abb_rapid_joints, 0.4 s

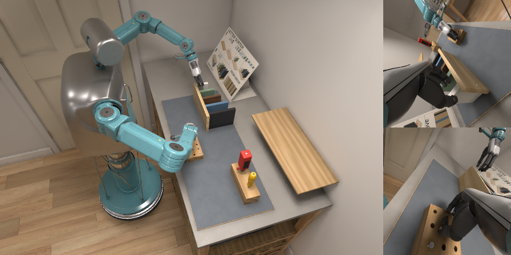R joints 93 50 -121 112 81 -20 -9, 414 -139 42, 1 4 -100, 34 94 5, 8, tips 17 31 106, 18 64 108, 6 44 74. L joints 105 44 -113 90 121 -38 -66, 556 162 162, 31 1 -95, -1 100 1, 36, tips 15 -22 124, 21 -72 125, 4 -73 125. Torso joints 326. Base. Camera 198 -1000 1219, 16 61 -78, 97 -26 0
T_ROB_R: MoveAbsJ [93.3,50.1,-121.5,111.8,80.9,-20.3,-9.1], vmax, fine, tool0;
T_ROB_R: g_MoveTo 8.2;
T_ROB_R: Set_thumb [17.5,30.6,106.1];
T_ROB_R: Set_index [17.9,63.7,107.6];
T_ROB_R: Set_middle [6.2,43.7,74.2];
T_ROB_L: MoveAbsJ [105.0,43.7,-112.9,89.7,120.7,-37.8,-66.3], vmax, fine, tool0;
T_ROB_L: g_MoveTo 35.8;
T_ROB_L: Set_thumb [14.8,-21.8,124.1];
T_ROB_L: Set_index [21.3,-72.4,125.3];
T_ROB_L: Set_middle [4.4,-72.7,125.5];
Set_torso [326.0];
Set_base [0.0,0.0,0.0];

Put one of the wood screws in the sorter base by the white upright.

T_ROB_R: MoveAbsJ [93.1,50.1,-121.5,111.7,80.7,-20.1,-9.0], vmax, fine, tool0;
T_ROB_R: g_MoveTo 3.8;
T_ROB_R: Set_thumb [17.3,34.1,106.0];
T_ROB_R: Set_index [17.9,59.7,107.6];
T_ROB_R: Set_middle [6.2,43.9,74.6];
T_ROB_L: MoveAbsJ [105.0,43.6,-112.8,89.7,120.7,-37.8,-66.4], vmax, fine, tool0;
T_ROB_L: g_MoveTo 36.2;
T_ROB_L: Set_thumb [15.0,-21.8,124.1];
T_ROB_L: Set_index [21.3,-72.7,124.8];
Set_base [-0.1,0.0,0.0];
